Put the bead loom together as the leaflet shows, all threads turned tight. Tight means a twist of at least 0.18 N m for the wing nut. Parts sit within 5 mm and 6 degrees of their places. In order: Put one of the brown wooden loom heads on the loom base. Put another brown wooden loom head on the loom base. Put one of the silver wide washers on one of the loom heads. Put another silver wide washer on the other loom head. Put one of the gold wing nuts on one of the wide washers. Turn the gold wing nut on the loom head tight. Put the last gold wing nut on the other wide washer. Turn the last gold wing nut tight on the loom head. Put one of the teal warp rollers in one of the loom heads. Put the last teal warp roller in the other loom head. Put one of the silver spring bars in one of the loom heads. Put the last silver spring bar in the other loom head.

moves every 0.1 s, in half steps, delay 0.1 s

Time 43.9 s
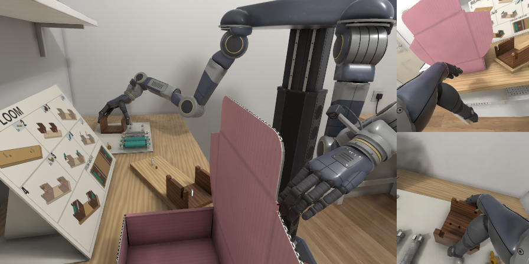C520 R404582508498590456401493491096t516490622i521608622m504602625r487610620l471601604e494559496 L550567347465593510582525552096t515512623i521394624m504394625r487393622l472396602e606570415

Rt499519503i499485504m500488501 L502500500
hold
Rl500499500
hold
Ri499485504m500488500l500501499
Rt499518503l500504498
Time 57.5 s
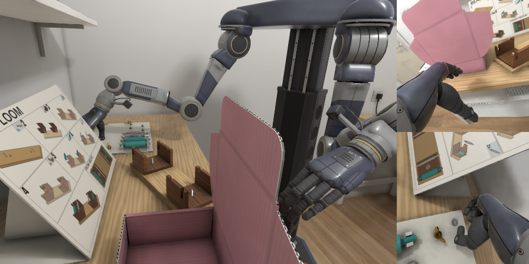C520 R403587451488599507449500414015t517526606i517569608m506544574r490540566l479539560e492557483 L550568347465593510582525552096t515512623i521394624m504394625r487393622l472396602e606570415

hold
hold
R502506500
R502516502
R502526502502502500500
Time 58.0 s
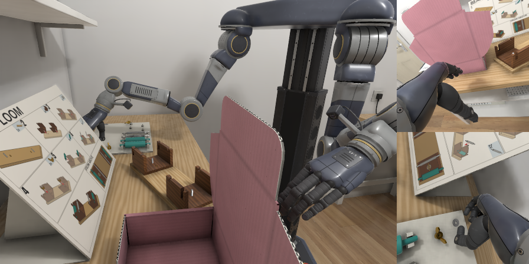C520 R403588451488599507449500414015t517526606i517569608m506544574r490540566l479539560e493557483 L550568347465593510582525552096t515512623i521394624m504394625r487393622l472396602e606570415

R502530502
R502522500500500502500
R502512500
R502506502
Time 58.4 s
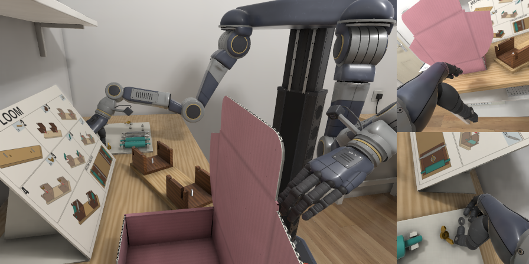C520 R403593451488599507448500414015t517526606i517568607m506544574r490540566l479539560e494558483 L550567347465593510582525552096t515512623i521394624m504394625r487393622l472396602e606570415

R502504502
hold
Ri499501501
Rt501504500i500497501
Rt500505500i500496501
R502502502
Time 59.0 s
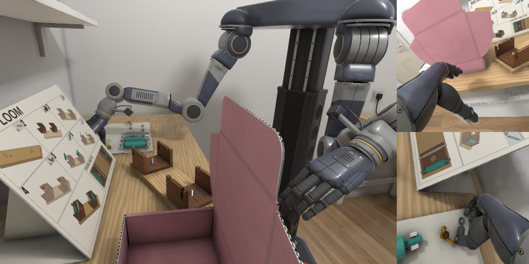C520 R403593451487599507448500414014t517526606i517568607m506544574r490540566l479539560e494558483 L550568347465593510582525552096t515512623i521394624m504394625r487393622l472396602e606570415

Ri500496501
Ri500496501
R504502502t500501500i500496501
Rt501502500i501496500
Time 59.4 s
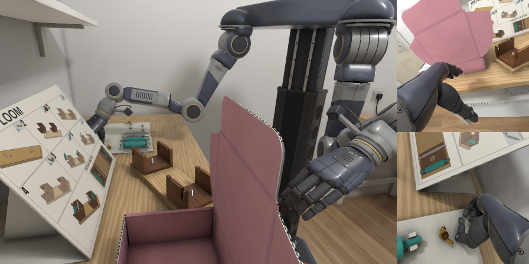C520 R403593451487599507448499414007t517531606i518563607m506544574r490540566l479539560e494558483 L550568347465593510582525552096t515512623i521394624m504394625r487393622l472396602e606570415

Rt501503500i501495500
Ri500498500
R504502502t500502498i500498499m500500499r500500499l500500499
R504502502t501505497i501495497m500500497r500500497l500500497
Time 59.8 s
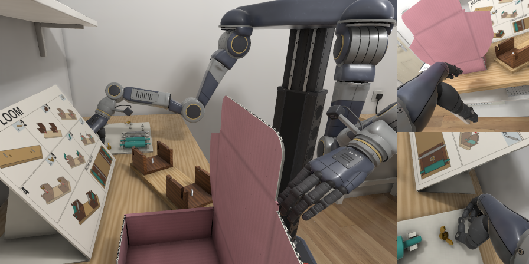C520 R403593451487599507448499414005t518532607i518560608m506544574r490540566l479539560e494558483 L550568347465593510582525552096t515512623i521394624m504394625r487393622l472396602e606570415

Rt501507496i502493496l501500497
Ri501493497m500500497r500500497
Rt500508497i501492497m500500497r500500497l501501497
Rm500500497r500500497
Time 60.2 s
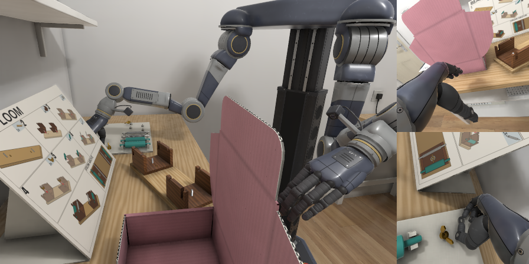C520 R403593451487599507448500414005t518532606i519561607m506544571r490540563l479539557e494558483 L550568347465593510582525552096t515512623i521394624m504394625r487393622l472396602e606570415

Rm500500497r500500497l500500498
Rm500500497r500500497l500500498
R502498500
R502488500t500508496m500500497r500501497l500501498
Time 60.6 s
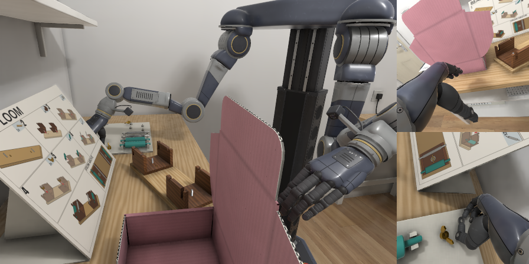C520 R403593451488599507448500414005t518532607i518561608m506544567r490540560l479540554e494558483 L550568347465593510582525552096t515512623i521394624m504394625r487393622l472396602e606570415

R504472500
R512440501500500502500
R522410503500500504500t501508496m500501498r499501499l500501499
R536392502499500508500
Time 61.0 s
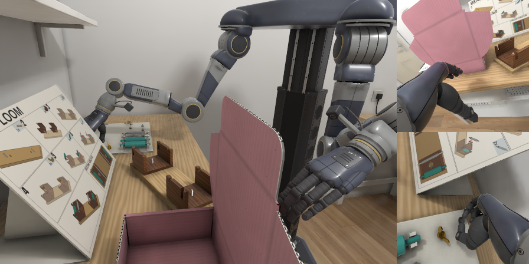C520 R404587451487599507448500414005t517532607i518560608m506544564r490541557l479541552e494558483 L550568347465593510582525552096t515512623i521394624m504394625r487393622l472396602e606570415

R548388500497498512500
R561392495496498514500r500502499
R572396490496498518500
R582408483496498520500
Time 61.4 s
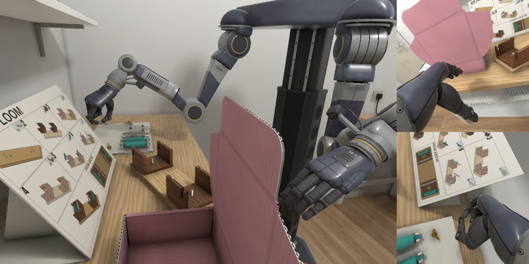C520 R415560450476597505449492414005t518532607i518560608m506545563r490542556l478542551e497560483 L550567347465593510582525552096t515512623i521394624m504394625r487393622l472396602e606570415

R592424474496496520500
R598446457496490518500
R601470441496482516500
R601490431496470514500
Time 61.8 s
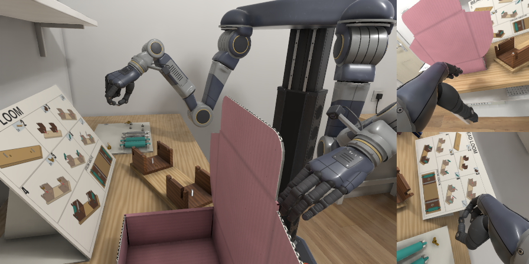C520 R435545443462592500456482412005t518532607i518560608m506545563r490543556l478542551e506564482 L550568347465593510582525552096t515512623i521394624m504394625r487393622l472396602e606570415

R599502427499460512500
R596508422499450508500
R592510422502442504500
R590514422504436502500
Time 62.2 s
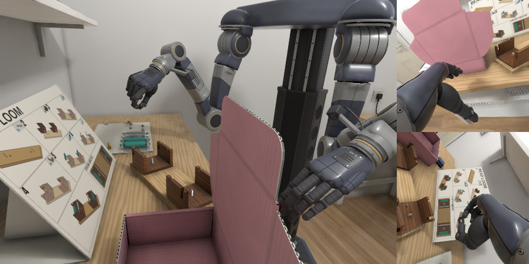C520 R456546426457589486488479403005t518532607i518560608m506545563r490543556l478542551e514567484 L550568347465593510582525552096t515512623i521394624m504394625r487393622l472396602e606570415

R588518420506434499500
R584522417510434497500
R580528415514432498500
R576536414514434498500
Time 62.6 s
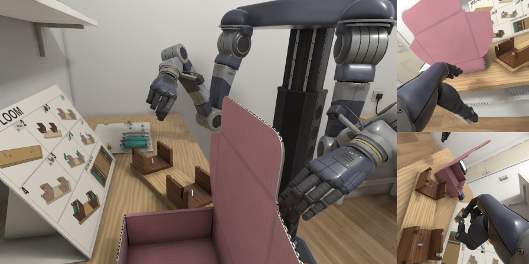C520 R473550409466590474530484406005t518532607i518560608m506545563r490543556l478542551e512566481 L550568347465593510582525552096t515512623i521394624m504394625r487393622l472396602e606570415

R572544416516438498500
R566554417516446500500
R558566420514452502500
R542582430510462503500
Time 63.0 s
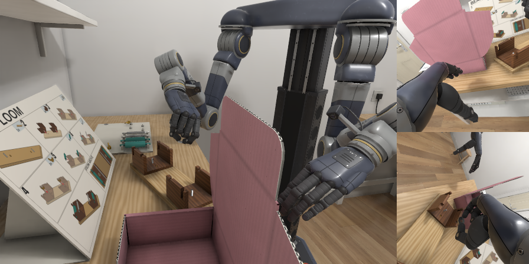C520 R491562388480594473573496431005t518532607i518560608m506545563r490543556l478542551e505560470 L550568347465593510582525552096t515512623i521394624m504394625r487393622l472396602e606570415

R527590445506472503500
R512578465502484500500
R502556484500494500500
R498530496500498500500
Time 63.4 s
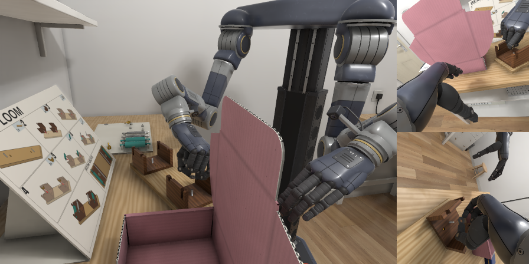C520 R497578378484595475584500446005t518532607i518560608m506545563r490543556l478542551e505559467 L550568347465593510582525552096t515512623i521394624m504394625r487393622l472396602e606570415

hold
hold
hold
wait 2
R498500504
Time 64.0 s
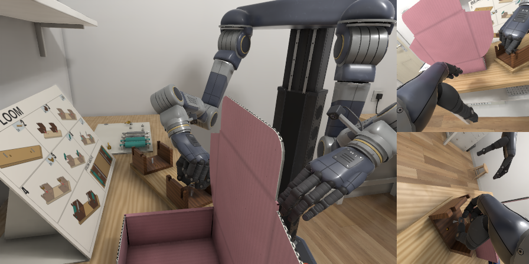C520 R496581377484595475584500446005t518532607i518560608m506545563r490543556l478542551e506559467 L550568347465593510582525552096t515512623i521394624m504394625r487393622l472396602e606570415

hold
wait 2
R502500502
R502502502
R500506500
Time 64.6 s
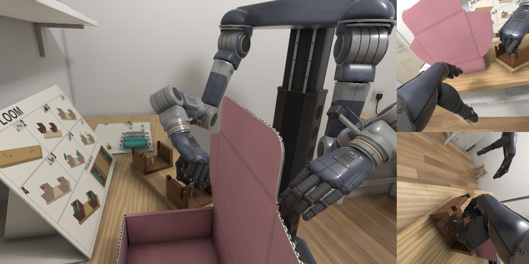C520 R496582377484595475584500446005t518532607i518560608m506545563r490543556l478542551e506560468 L550568347465593510582525552096t515512623i521394624m504394625r487393622l472396602e606570415

R500510500
R502512502
R502512502
R500508502
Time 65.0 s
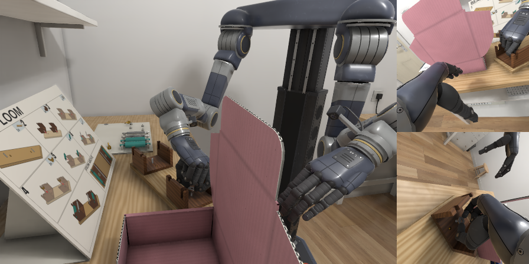C520 R496584377484595475584500446005t518532607i518560608m506545563r490543556l478542551e506560468 L550568347465593510582525552096t515512623i521394624m504394625r487393622l472396602e606570415

R500506502
hold
hold
hold
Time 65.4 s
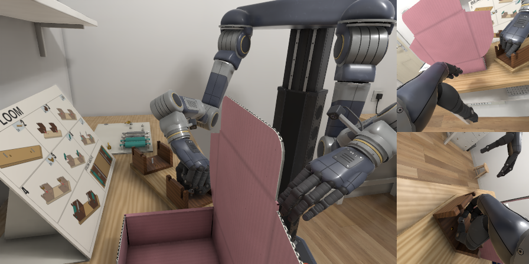C520 R496585377484595475584500446005t518532607i518560608m506545563r490543556l478542551e506560468 L550568347465593510582525552096t515512623i521394624m504394625r487393622l472396602e606570415

Rt500504498i501496498
Rt500499500i500499500
Rt500498500i500502500
Rt500497500i499503500
Rt500497500i499505500m500500501
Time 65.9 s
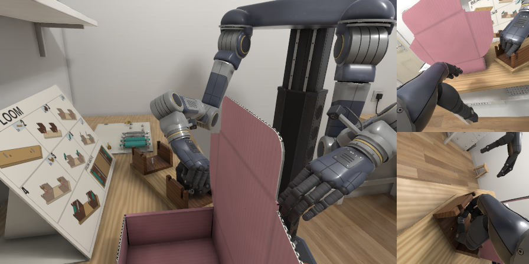C520 R496586377484595475584500446008t518530607i518562608m506545563r490543556l478542551e506560468 L550568347465593510582525552096t515512623i521394624m504394625r487393622l472396602e606570415

Rm500499505r500499502l500498504
Rm500500506r500498506l500499503
Rm500500506r500499504l501498506
Rm500500506r500497504l501499504
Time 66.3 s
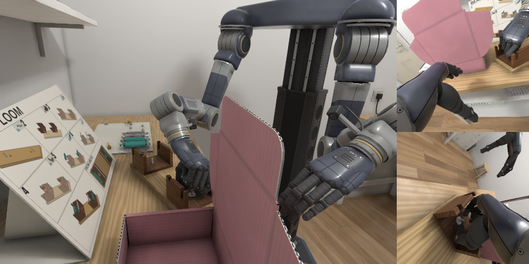C520 R496585377484595475584500446011t518528607i517565608m506544568r490541560l478540554e506560468 L550568347465593510582525552096t515512623i521394624m504394625r487393622l472396602e606570415

Rt500501500m500499505r500498504l501499504
hold
hold
R502488502t500496500i500503500r500501502l500500501
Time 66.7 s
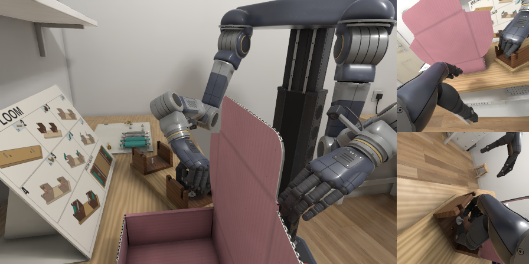C520 R496585377484595475584500446010t518529607i517566608m506543574r490539564l479539559e506560468 L550568347465593510582525552096t515512623i521394624m504394625r487393622l472396602e606570415

R502476502
R499460506500502500500
R493448511498508500500
R478448532496520498500
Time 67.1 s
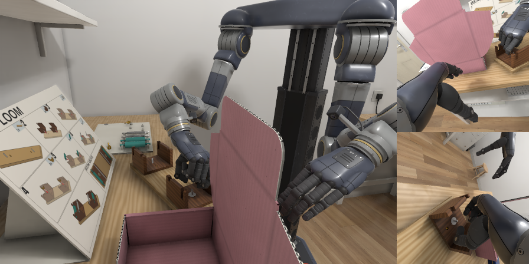C520 R495578378483595474583500444016t518525607i517569608m506543574r490540566l479539560e505559468 L550568347465593510582525552096t515512623i521394624m504394625r487393622l472396602e606570415

R466454554495534495500
R453464573491544493500
R444472584487546492500
R439480590485548494500
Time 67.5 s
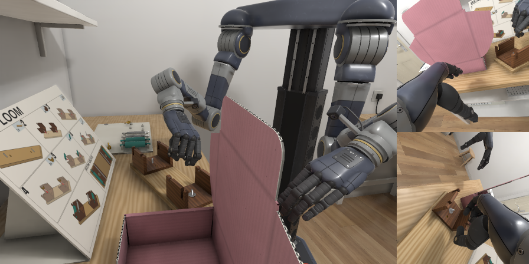C520 R485569393480594473562491422016t518525607i517569608m506543574r490540566l479539560e511565478 L550568347465593510582525552096t515512623i521394624m504394625r487393622l472396602e606570415

R439484592482548496500
R439488592482548498500
R439492594484548498500
R439494594486546500500
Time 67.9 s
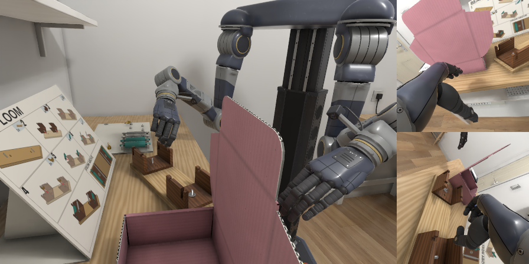C520 R471566413472591469530478407016t518525607i517569608m506543574r490540566l479539560e524569489 L550568347465593510582525552096t515512623i521394624m504394625r487393622l472396602e606570415

R439496592488546503500
R437498591490546503500
R437500591490548501500
R435502593492548501500
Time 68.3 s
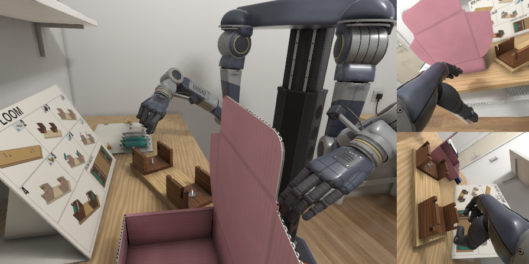C520 R458566430462588472500470405016t518525607i517569608m506543574r490540566l479539560e532570493 L550568347465593510582525552096t515512623i521394624m504394625r487393622l472396602e606570415

R435502595496550502500
R434504597498550500500
R432504597500550498500
R430506597500552496500
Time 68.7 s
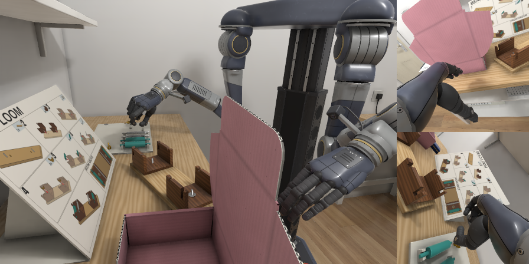C520 R443567452454587485465467412016t518525607i517569608m506543574r490540566l479539560e537570494 L550568347465593510582525552096t515512623i521394624m504394625r487393622l472396602e606570415

R431508595501552494500
R431508595503550490500
R431510595503550488500
R431512593502550486500
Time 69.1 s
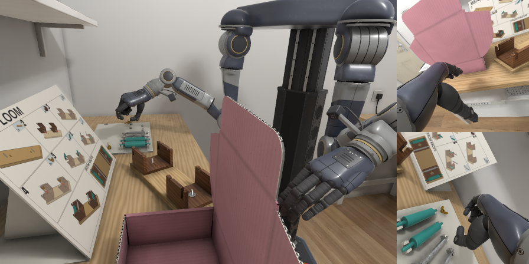C520 R426569476459591506429472436016t518525607i517569608m506543574r490540566l479539560e528570492 L550568347465593510582525552096t515512623i521394624m504394625r487393622l472396602e606570415

R431514591500548486500
R433514589498548484500
R436516587498548482500
R434518587496546481500
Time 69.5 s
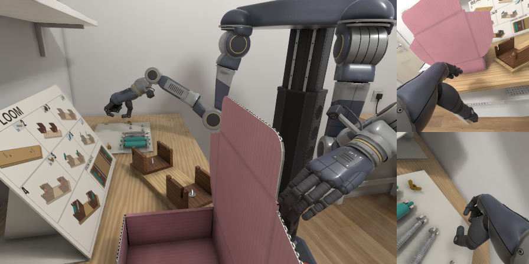C520 R413572494473595516409480462016t518525607i517569608m506543574r490540566l479539560e517568490 L550568347465593510582525552096t515512623i521394624m504394625r487393622l472396602e606570415

R434522587496546483500
R436524587494548483500
R438528585492546485500
R440532582491544487500
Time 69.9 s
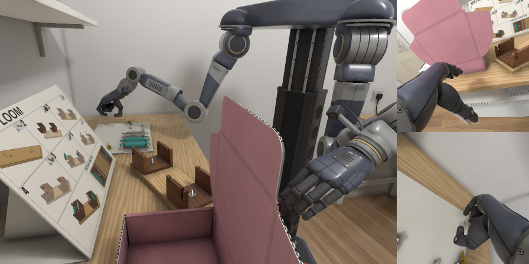C520 R399578514493598517400493498016t518525607i517569608m506543574r490540566l479539560e499561489 L550568347465593510582525552096t515512623i521394624m504394625r487393622l472396602e606570415

R445536574493542491500
R460530554496532496500
R476522533498520498500
R490510515
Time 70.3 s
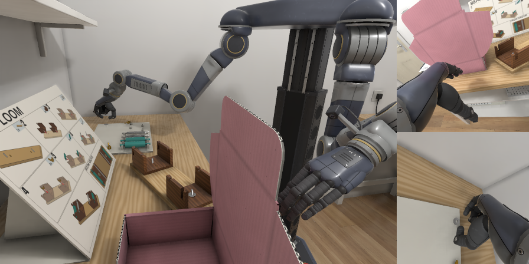C520 R388586529504599513404501526016t518525607i517569608m506543574r490540566l479539560e483551492 L550567347465593510582525552096t515512623i521394624m504394625r487393622l472396602e606570415

R498500504502502502500
hold
hold
R502498498500500500500
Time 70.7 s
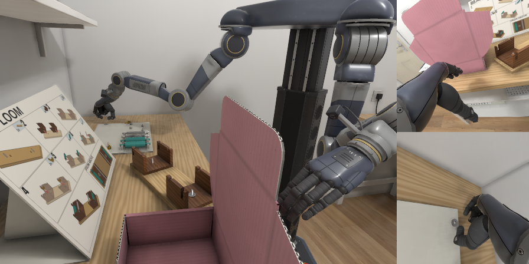C520 R387586529503599513404500527016t518525607i517569608m506543574r490540566l479539560e483551493 L550567347465593510582525552096t515512623i521394624m504394625r487393622l472396602e606570415

hold
R502502498
R504510498
R504520498
R504528498
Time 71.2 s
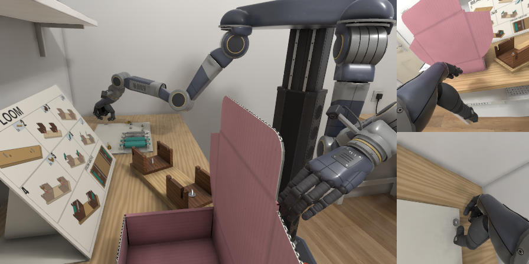C520 R388588529504599513404500527016t518525607i517569608m506543574r490540566l479539560e483551493 L550567347465593510582525552096t515512623i521394624m504394625r487393622l472396602e606570415

R504526500
R502516500
R502506500500500500500
hold
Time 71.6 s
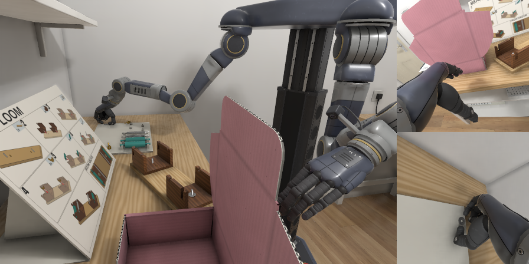C520 R388593529504599513404500527016t518525607i517568608m506543574r490540566l479539560e485552493 L550567347465593510582525552096t515512623i521394624m504394625r487393622l472396602e606570415

Rt499500500
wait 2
Rt500505500i500495500
hold
Ri501495500
Ri501495500
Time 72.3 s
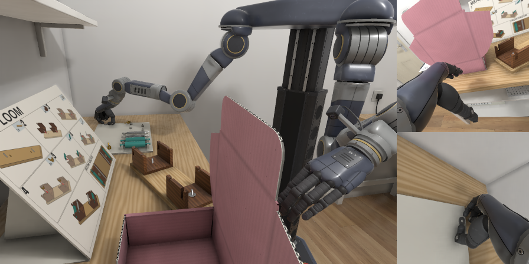C520 R388593529504599513404500527010t517529607i518564607m506543574r490540566l479539560e485552493 L550568347465593510582525552096t515512623i521394624m504394625r487393622l472396602e606570415

Rt500501500
Rt500502500i500496501
R502502500t500503500i500496501
Ri500498501
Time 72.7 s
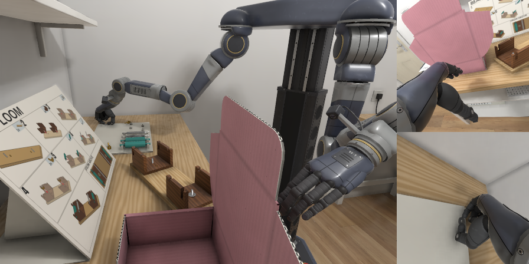C520 R388593529504599513404500527006t517531607i518560608m506543574r490540566l479539560e485552493 L550567347465593510582525552096t515512623i521394624m504394625r487393622l472396602e606570415

Rt501502498i500498499l500500499
Rt501505497i501495497m500500497r500500497l501500498
Rt501508496i501493496l501500497
Rm500500497r500500497
Rt501507496m500500497r500500497l501500497
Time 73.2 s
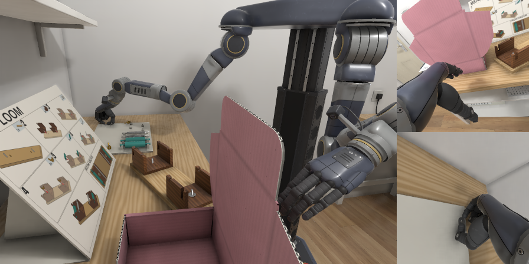C520 R388593529504599513404500527005t517531607i518560608m506543571r490540564l479539558e484552493 L550568347465593510582525552096t515512623i521394624m504394625r487393622l472396602e606570415

Rm500500497r500500497
Rm500500497r500500497l500500498
Rm500500497r500500497l500500498
hold
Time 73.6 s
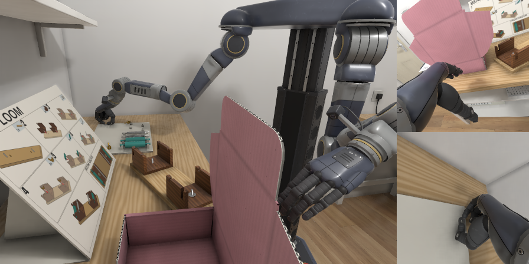C520 R388593529504599513404500527005t517531607i518560608m506543567r490540559l479539554e484552493 L550568347465593510582525552096t515512623i521394624m504394625r487393622l472396602e606570415

R502494500m500500497r500501498l500501498
R504486498
R512472487500502504500
R526460469497504510500t500507496m500501498r499501499l500501499
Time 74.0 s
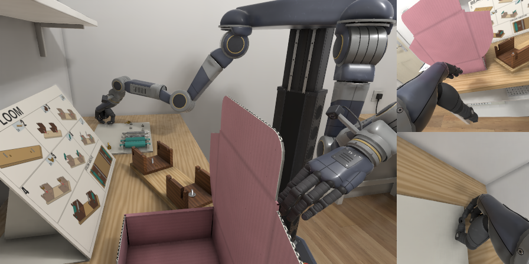C520 R389590527503599513404499528005t518531607i518560608m507543564r490541558l479540552e485553492 L550567347466593510582525552096t515512623i521394624m504394625r487393622l472396602e606570415

R542456449492504517500
R556462434489504525500
R563470427487504529500m500501500r500501499l500501499
R563476423486504531500
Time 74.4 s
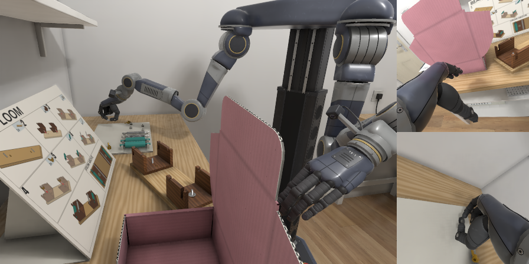C520 R397583516489599507406487531006t518532607i518560608m507544563r490541557l478541552e496560487 L550567347466593510582525552096t515512623i521394624m504394625r487393622l472396602e606570415

R566482419487506529500
R566486415489506527500
R566486413491506525500
R569488409494506519500
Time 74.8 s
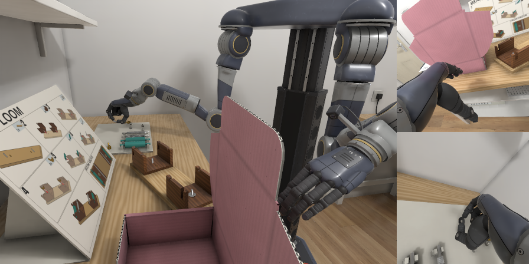C520 R411579497468595500412470537006t518532607i518560608m506545563r490542556l478542551e520568487 L550567347465593510582525552096t515512623i521394624m504394625r487393622l472396602e606570415

R569492407496506514500
R569494405499506506500
R568494403502506498500
R568494401505508493500
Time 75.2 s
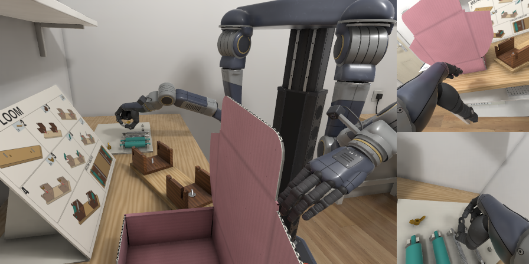C520 R426577477460592500417463541006t518532607i518560608m506545563r490542556l478542551e536570494 L550567347465593510582525552096t515512623i521394624m504394625r487393622l472396602e606570415

R566496401508510485500
R564498403511510477500
R561500404511510471500
R559502406514510467500
